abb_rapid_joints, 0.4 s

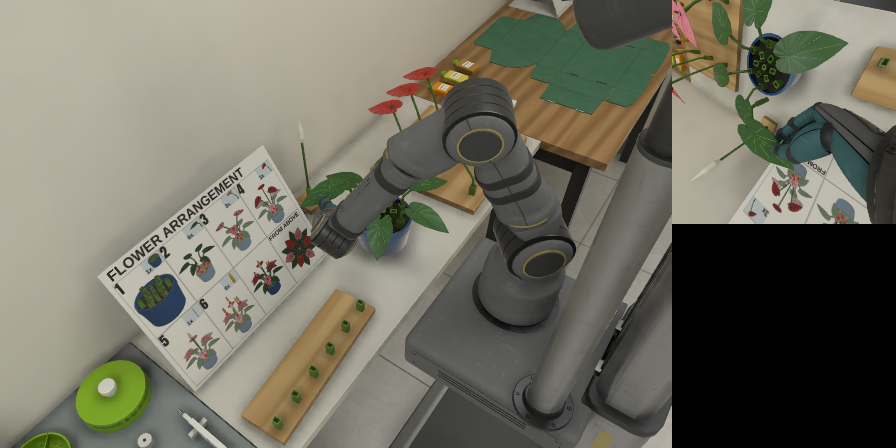R joints -43 19 -11 128 -75 49 -64, 462 42 207, 86 -51 -4, -17 -21 -96, 0, tips 13 34 104, 18 44 105, 4 44 103. Torso joints 576. Base. Camera -72 602 980, 45 -50 -74, -79 -61 -7
MoveAbsJ [-42.5,18.8,-10.5,127.8,-74.9,48.7,-63.8], vmax, fine, tool0;
g_MoveTo 0.0;
Set_thumb [13.0,33.9,104.2];
Set_index [18.5,43.6,104.6];
Set_middle [4.4,43.9,103.3];
Set_torso [575.9];
Set_base [0.0,0.0,0.0];

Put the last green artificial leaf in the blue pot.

MoveAbsJ [-44.4,21.8,-15.0,133.2,-82.6,43.8,-53.9], vmax, fine, tool0;
Set_thumb [12.5,40.9,101.9];
Set_index [17.7,39.1,102.5];
Set_middle [4.4,41.4,102.1];
Set_base [0.2,0.0,0.0];
